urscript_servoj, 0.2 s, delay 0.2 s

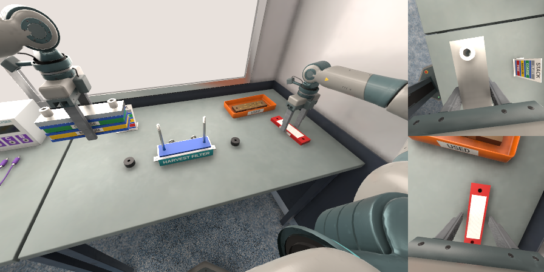R joints 102 86 -106 90 -89 87 7, 476 -672 27, 0 0 -100, -5 -100 0, 77. L joints 112 26 -98 93 109 -90 -35, 614 101 199, 0 0 -100, 98 -19 0, 59. Torso joints 589. Base. Head -26 43. Camera 131 -39 518, 65 -32 -69, -44 -90 0
servoj([1.7884, 1.4964, -1.8455, 1.5770, -1.5567, 1.5097, 0.1271]) # right
rq_move(102) # right
servoj([1.9528, 0.4528, -1.7189, 1.6292, 1.9099, -1.5734, -0.6144]) # left
rq_move(138) # left
set_torso([0.589])
set_base([0.000, 0.000, 0.0000])
set_head([-0.4566, 0.7516])

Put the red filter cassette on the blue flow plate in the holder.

servoj([1.7661, 1.4990, -1.8532, 1.5792, -1.5594, 1.4761, 0.1267]) # right
servoj([1.9598, 0.4524, -1.7148, 1.6269, 1.9155, -1.5805, -0.6147]) # left
rq_move(158) # left
set_base([0.000, 0.000, -0.0004])
